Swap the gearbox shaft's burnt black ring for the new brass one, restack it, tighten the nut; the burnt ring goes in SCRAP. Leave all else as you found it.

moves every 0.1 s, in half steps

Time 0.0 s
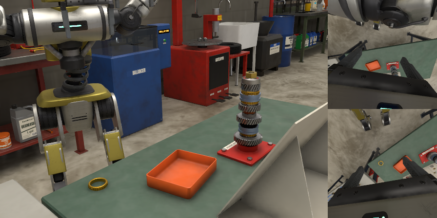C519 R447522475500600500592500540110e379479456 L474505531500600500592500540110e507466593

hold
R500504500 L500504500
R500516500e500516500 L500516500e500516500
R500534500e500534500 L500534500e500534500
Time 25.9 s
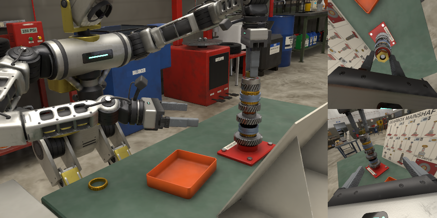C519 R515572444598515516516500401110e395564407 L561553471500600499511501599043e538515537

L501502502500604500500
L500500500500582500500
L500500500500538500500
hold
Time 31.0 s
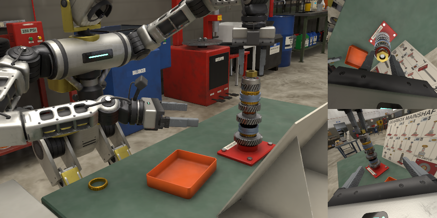C519 R515572444598515516516500401110e395564407 L560553471500600500593500464043e532503537

L500500500500604500500
L500500500500606500500
L500502500500604500500
L500500500500604500500
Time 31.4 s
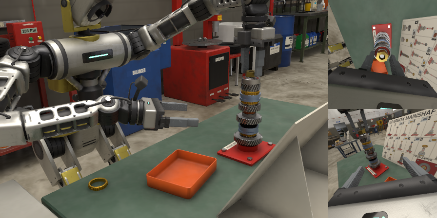C519 R515572444598515516516500401110e395564407 L560553471500600500539500408043e534506537

L500500500500606500500
L500500500498606501500e504506503
L500500500497604499500
L500500500499604498500
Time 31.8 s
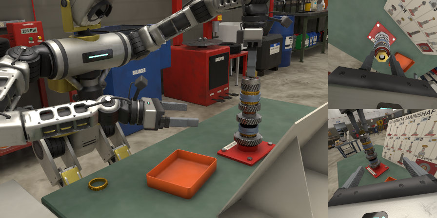C519 R515572444598515516516500401110e395564407 L560553471500600500461499408043e535508538

L500500500500606500500
L500500500500606500500
L501500502499606498500
L500500500497606499500
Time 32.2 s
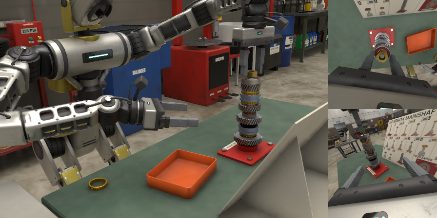C519 R515572444598515516516500401110e395564407 L560553471500600500406500465043e536511538

L500500500498604501500
L500502500500604500500e501504497
L500500500500606500500
L499498498499606498500
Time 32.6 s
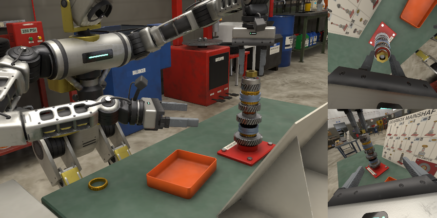C519 R515572444598515516516500401110e395564407 L560553471499600500410499543043e537512538

L500500500499604498500
L500502500500604500500
L500502500500606500500
L500500500500606500500
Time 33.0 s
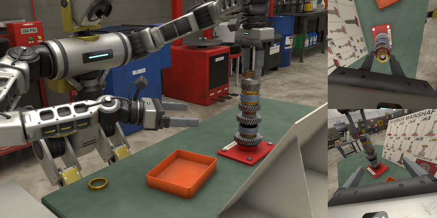C519 R515572444598515516516500401110e395564407 L560553471500600500468500595043e538514537

L500500500500606500500e500502500
L500500500500604500500
L500500500500604500500
L500500500498588501500
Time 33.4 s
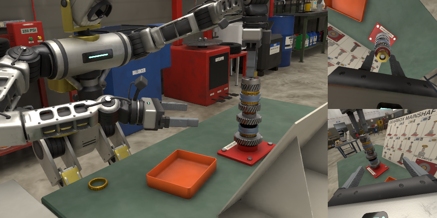C519 R515572444598515516516500401110e395564407 L560553471499600500545500589043e538516537

L500500500498548501500
L500500500
hold
hold
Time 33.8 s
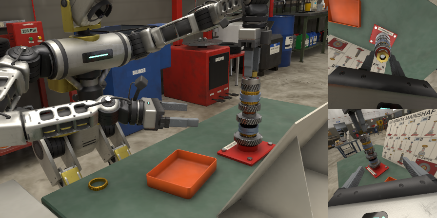C519 R515572444598515516516500401110e395564407 L560553471499600500556501583043e538516537

L500500500500500500479
hold
hold
hold
L499500498500484500500
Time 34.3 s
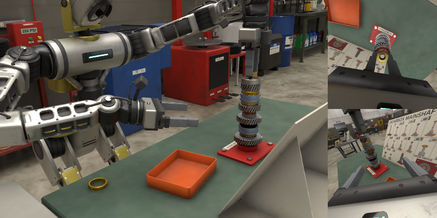C519 R515572444598515516516500401110e395564407 L560553471499600500556501583029e538516537

L499500498500442500490
L499500498500408500500
L499500498500396500500e496488502
L499500498502394499500
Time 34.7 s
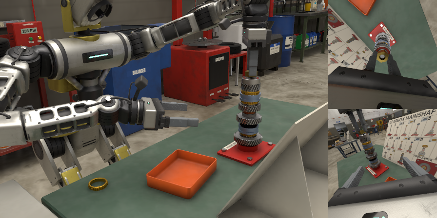C519 R515572444598515516516500401110e395564407 L560553471499600499500501600029e538515538

L499500498503394501500
L499500498501394502500
L499500498501394502500
L499500498501394502500
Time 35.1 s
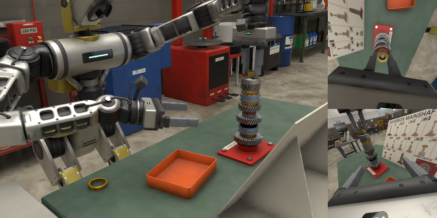C519 R515572444598515516516500401110e395564407 L560553471500600499428500569029e538513538

L499500498501394502500
L499500498501394502500e494486496
L499500498501394502500
L501500497502394504500
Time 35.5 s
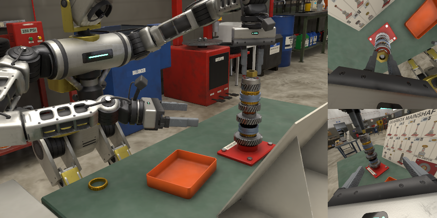C519 R515572444598515516516500401110e395564407 L560553471501600500400501496029e537511538

L501500497502394504500
L501500497499394503500
L501500497499394503500
L501500497501394502500
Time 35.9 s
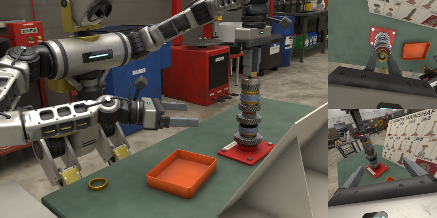C519 R515572444598515516516500401110e395564407 L560553471500600500434500425029e536510538

L501500497500394500500e493486499
L501500497498394501500
L501500497501394502500
L501500497501394502500
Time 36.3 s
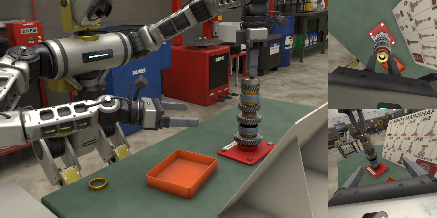C519 R515572444598515516516500401110e395564407 L560553471500600500508500400029e535507537

L501500497500394500500
L501500497500394500500e490484498
L501500497500394500500
L501500497501394502500
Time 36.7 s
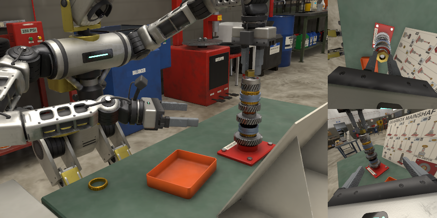C519 R515572444598515516516500401110e395564407 L560553471500600500578500437029e533504537

L501500497501394502500
L499500498501410502500
L499500498501452502500
hold
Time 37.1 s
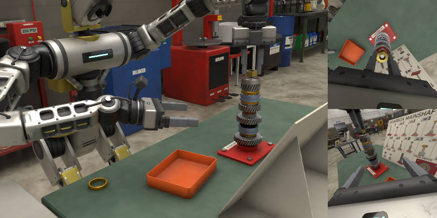C519 R515572444598515516516500401110e395564407 L560553471500600500600500493029e532503537

hold
L500500500500500500500
hold
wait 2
L499500498500500500514
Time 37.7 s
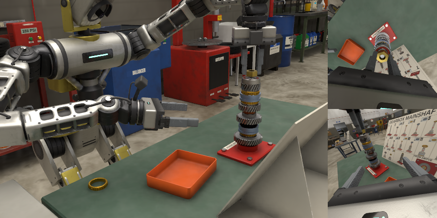C519 R515572444598515516516500401110e395564407 L560553471500600500600500493032e532503537

hold
L500500500
L501500502500528500500
L501500502500572500500
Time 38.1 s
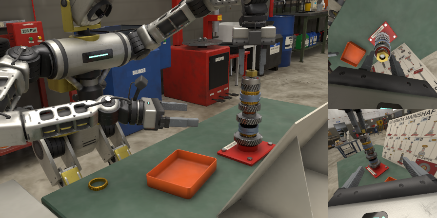C519 R515572444598515516516500401110e395564407 L560553471500600500597500477043e532503537

L500500500498598501500
L502500499500604500500
L500500500500604500500
L500500500500604500500
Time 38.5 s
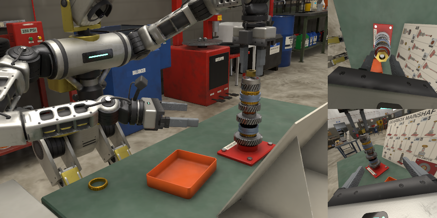C519 R515572444598515516516500401110e395564407 L560553471499600500552500415043e534506537

L500500500499606498500
L500500500499606498500
L500500500500606500500e503506501
L500500500500604500500
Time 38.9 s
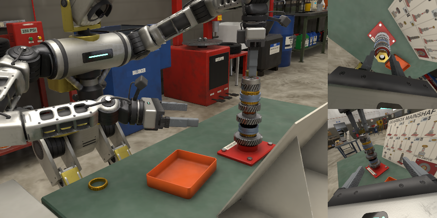C519 R515572444598515516516500401110e395564407 L561553471500600500474500403043e535508538

L499500498500604500500
L500500500498606501500
L500502500498606501500
L500500500499604498500
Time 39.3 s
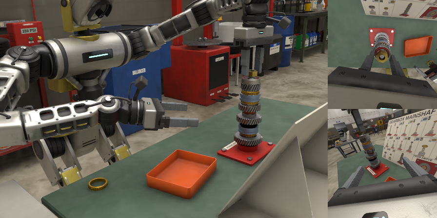C519 R515572444598515516516500401110e395564407 L560553471499600500413499451043e536511538

L500500500499604498500
L500500500500606500500e501504497
L500500500500606500500
L500498500498606501500
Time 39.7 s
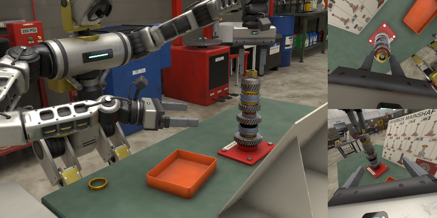C519 R515572444598515516516500401110e395564407 L560553471499600500404500530043e537512537

L501500502498604501500
L501502502499604498500
L500502500499606498500
L499500498500606500500
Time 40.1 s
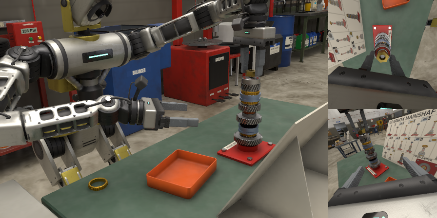C519 R515572444598515516516500401110e395564407 L560553471500600500455500589043e538514538

L499500498500604500500e499500498
L500500500500606500500
L500498500499606498500
L500502500500604500500
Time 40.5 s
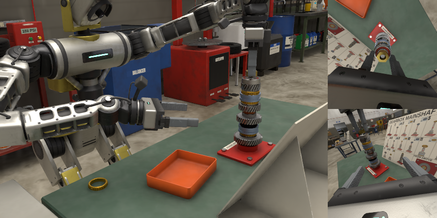C519 R515572444598515516516500401110e395564407 L560553471500600500533500594043e538515537

L500500500500576500500
L500500500500534500500
hold
hold
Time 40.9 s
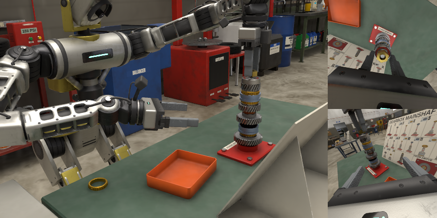C519 R515572444598515516516500401110e395564407 L560553471499600500556500583043e538516537

L500500500500500500479
hold
hold
hold
L499500498500490500500
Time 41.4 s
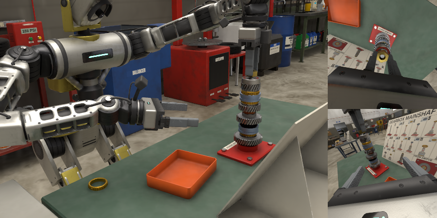C519 R515572444598515516516500401110e395564407 L560553471500600500556500583029e538516537

L499500498500450500490
L499500498500410500500
L499500498500394500500
L499500498500390500500e496488502
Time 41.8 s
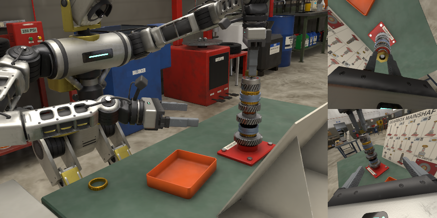C519 R515572444598515516516500401110e395564407 L560553471500600500502500600029e538515537

L499500498500390500500
L499500498501392502500
L499500498501392502500
L499500498501392502500
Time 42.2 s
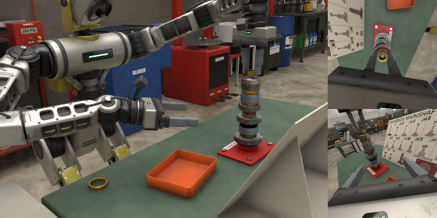C519 R515572444598515516516500401110e395564407 L560553471500600500428500569029e538514538

L499500498501390502500
L499500498501390502500e494488496
L499500498501392502500
L501500497501392502500
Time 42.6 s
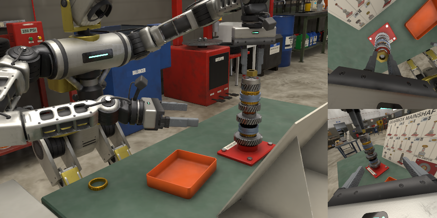C519 R515572444598515516516500401110e395564407 L560553471500600500400500493029e537511538

L501500497501390502500
L501500497501390502500
L501500497499392503500
L501500497499392503500e493486499
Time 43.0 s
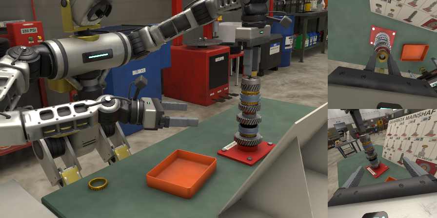C519 R515572444598515516516500401110e395564407 L560553471500600500438500422029e536510538

L501500497501390502500
L501500497501390502500
L501500497500392500500
L501500497500392500500
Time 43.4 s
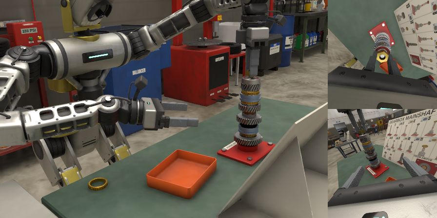C519 R515572444598515516516500401110e395564407 L560553471500600500516500401029e535507537

L501500497501390502500
L500500500501400502500
L500498500500442500500
L502496499500482500500
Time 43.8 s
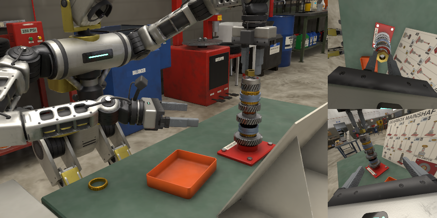C519 R515572444598515516516500401110e395564407 L560553471499600500574501432029e534506537

L502494499
hold
L500498500
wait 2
L500498500
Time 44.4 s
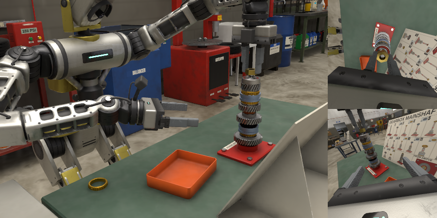C519 R515572444598515516516500401110e395564407 L560552471499600500574501433029e533506537

R506502504 L500490500
R513504509500500500497 L499484503
R525510519499500503500 L501484517500506500500
R535514528498498505500 L504486536498514501500
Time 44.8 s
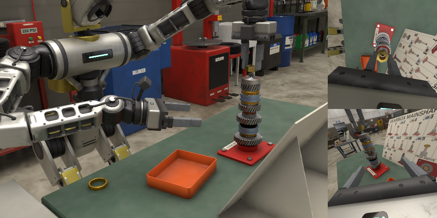C519 R518573446597516516516500401107e399565408 L560549472499600500573501432029e533505538

R544514532498498505500 L507494563498522501500e512490567
R547516535500498504497 L509506586500528500500
R546518536 L509518595500530500500
R545518534 L507530596500532500500
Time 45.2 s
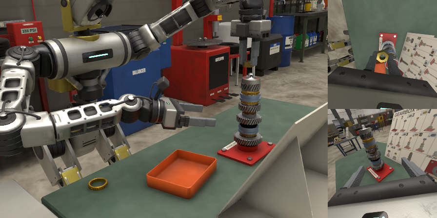C519 R528577453597519518518500402104e411567411 L562550489499600499558500419029e536505556

R547516533 L506542592500534500500
R547516533 L503554587500534500500
R547518533501502497500 L502566574502534499500
R547518533 L498576563502536499500
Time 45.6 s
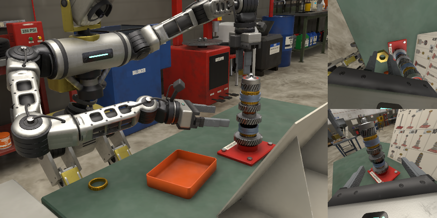C519 R539581461597518517517500402104e422572417 L563562508500600499535499406029e538513576

R548518533501502497500 L495586551500536500500
R548516533500500496500 L495592540500534500500
R545514530 L493598528500534500500
R542512524501502497500 L492600517500534500500
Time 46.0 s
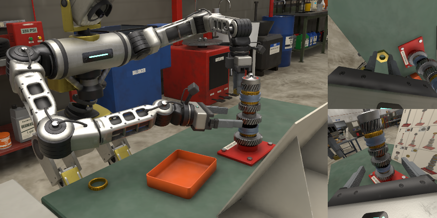C519 R550584468597516517517500402104e432577425 L562582517500600499508499400029e538524586

R541510516 L493602508500534500500e506538504
R539508508 L491600500500532500500e509540496
R538504506 L494588496500530500500
R538506506 L496572495500526500500
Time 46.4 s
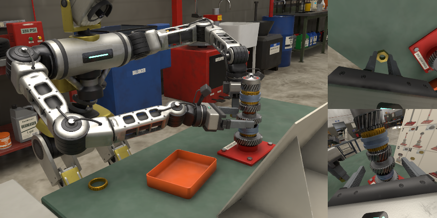C519 R559586471598515516516501401104e439578432 L560604518499600500483500401029e540532585

R538506506 L496550497500518500500
R536506505 L499532498499510498500
R529504504 L499520498
R520502504 L500514500
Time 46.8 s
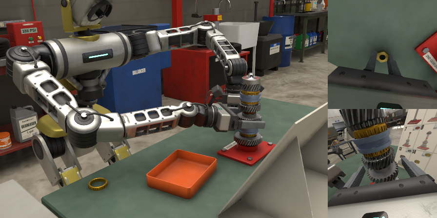C519 R566587472598515516516501401104e445576437 L560613518500600500474500403029e541534583

R510502502
L500502500
hold
hold
R499500498500500500460 L500500500500500500526
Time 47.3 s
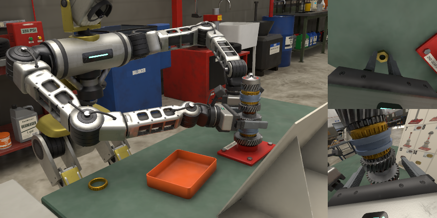C519 R568588472598515516516500401104e446576439 L560614518500600500474500403029e541534583

R500500500500500500460
R500500500500500500460
R500500500500500500460
R500500500500500500490 L500498500
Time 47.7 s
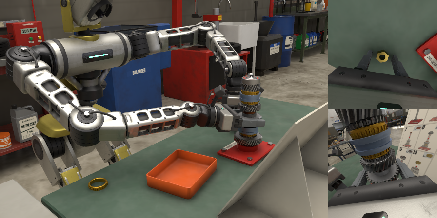C519 R568588472598515516516500401073e446576438 L560614518500600500474500403055e541534583

R500500500500500500490 L500492500
R500498500500500500490 L500484500
R500492500 L499472498496504500500
R500480500 L498458496493506499503
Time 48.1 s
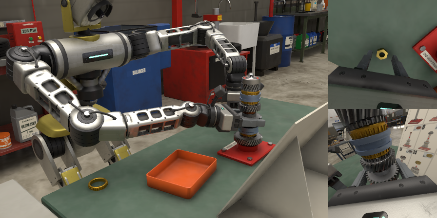C519 R568588472597515516516501401073e446576438 L560609517500600498472498404057e541534584

R500458500e506476489 L499450494488510497500
R501430502 L499448487484516494503
R501406502 L498448481481516493500
R498394501 L496450478481516493504
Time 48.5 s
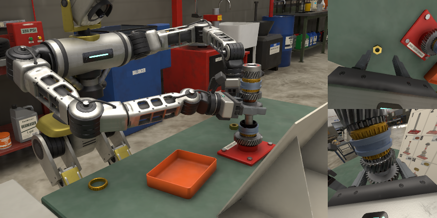C519 R568576472597516516516500401073e448569435 L560598514503599485462488408065e538533590

R498394501 L495456476481516491500
R500396500 L494458474480516490503
R498404501 L495462469481516489500
R498408501e507442492 L495466467481516489503
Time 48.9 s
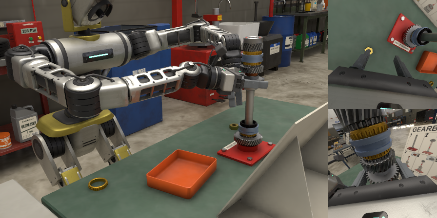C519 R568557472597516516516501401073e450553431 L559589507508595471449479417071e536533593

R498416501e507448497 L495472467481516489500
R498426501e503450496 L495474467483516488500
R497446499e501462497 L495478467483516488500
R497462493e495472494 L497484466483518488504
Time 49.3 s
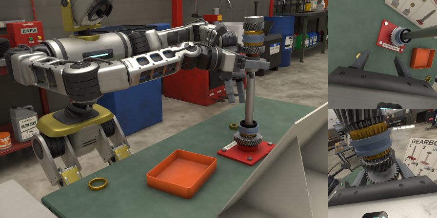C519 R568545472597516516516501401073e450544430 L558584500512590457437473427075e536533594

R490474478e486478484 L498488468485518487500e500496500
R480476463e474478473 L496490469484516485500
R470478441e462478462 L495492469484516485500
R465480430e456474459 L496496473487518486500
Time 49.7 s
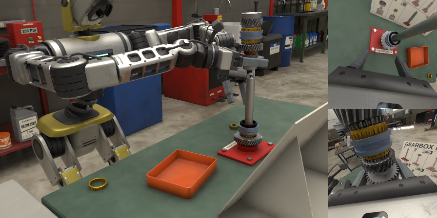C519 R563542462598515516516500401073e445540424 L558583493514583446425473439075e536533594

R463482420e449468458 L497498475486518484500
R459480418500500500500e444460460 L498498477486516484503
R458480416e444458465 L499500478486516484500
R460482415e445448473 L499500478486518484500
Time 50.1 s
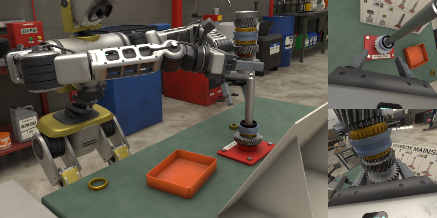C519 R555540444597515516517500401073e433534416 L558583487516575436415477453078e536534594

R460486415 L499500483484516485500
R458486416 L499500485483514483500
R458486416 L499500485485514483500
R459486413 L500500487485514483500
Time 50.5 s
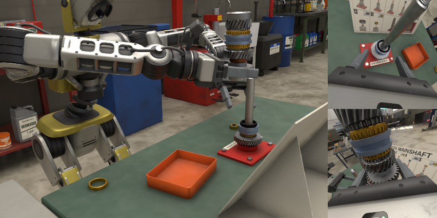C519 R546540425597515517517501401073e422521412 L558583483516565426408483465078e536536594

R459492413 L500500491485514483500
R459494418 L500500491485512483500
R464494428 L498498492484512481500
R472490440 L498498492484512481500
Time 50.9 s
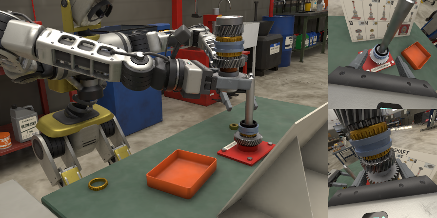C519 R538541409597515517517501401073e416514413 L558583481517554417403494476078e535538596

R481488460 L500498496488508484500
R488484475 L501498497492504488500
R493486490 L499498498495502494500
L498498501
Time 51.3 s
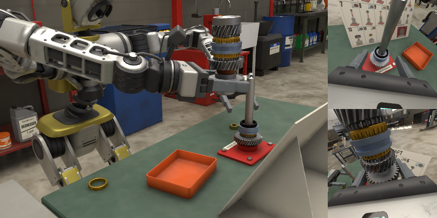C519 R536541404597515517517501401073e415513413 L558583480518548414402500479078e535539596

R498490501
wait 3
R497488504 L499498503
R497484504 L497498504
R497484504 L497498504
